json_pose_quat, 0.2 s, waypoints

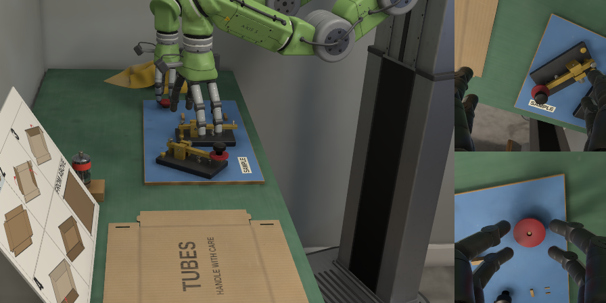R 493 -294 48, 0 0 -100, -47 -88 0, 43, tips 18 -30 146, 18 30 146, -18 30 147, -18 -29 146. L 608 148 167, 0 0 -100, 0 -100 0, 126, tips 18 74 147, 18 -74 147, -18 -74 147, -18 74 147. Base. Camera 1149 1320 705, -42 -80 -43, -89 45 5
{"right": {"position": [0.493, -0.294, 0.048], "rotation": [0.000, 0.971, -0.241, -0.002], "gripper": 0.043, "thumb": [0.018, -0.030, 0.146], "index": [0.018, 0.030, 0.146], "middle": [-0.018, 0.030, 0.147], "ring": [-0.018, -0.029, 0.146]}, "left": {"position": [0.608, 0.148, 0.167], "rotation": [0.000, -1.000, 0.000, 0.001], "gripper": 0.126, "thumb": [0.018, 0.074, 0.147], "index": [0.018, -0.074, 0.147], "middle": [-0.018, -0.074, 0.147], "ring": [-0.018, 0.074, 0.147]}, "base": [0.000, 0.000, 0.000]}

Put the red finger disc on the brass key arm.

{"right": {"position": [0.494, -0.293, 0.037], "rotation": [0.000, 0.971, -0.241, -0.001], "gripper": 0.044, "thumb": [0.018, -0.030, 0.147], "middle": [-0.018, 0.030, 0.146], "ring": [-0.018, -0.030, 0.146]}}
